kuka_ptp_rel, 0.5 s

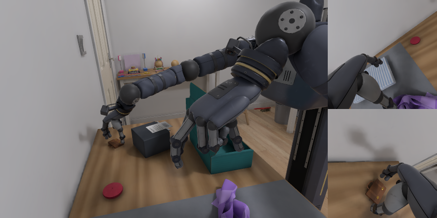R joints 78 3 -80 36 38 -80 84, 747 -135 33, 0 -1 -100, 69 -72 1, 69, tips 15 4 124, 24 88 125, 6 89 125, -10 40 66, -21 39 60. L joints 55 53 -27 112 55 -99 34, 545 309 211, 0 0 -100, -100 0 0, 96, tips 15 12 123, 23 -106 124, 6 -106 125, -10 -40 66, -21 -39 59. Torso joints 625. Base. Camera 674 576 413, -18 -91 -37, -97 22 -7

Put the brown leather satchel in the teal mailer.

R: PTP_REL {A1 -0.97, A2 -0.93, A3 -2.10, A4 -2.24, A5 0.98, A6 2.46, A7 0.76}
R: GRIP(51.0)
R: SET_thumb({thumb_x 0.2, thumb_y 7.9, thumb_z 0.0})
R: SET_index({index_x -0.1, index_y -9.6, index_z 0.0})
R: SET_middle({middle_x -0.1, middle_y -8.4, middle_z 0.0})
L: PTP_REL {A1 -0.29, A2 0.05, A3 -0.03, A4 0.02, A5 -0.12, A6 0.27, A7 0.01}
SET_torso({t1 1.8})
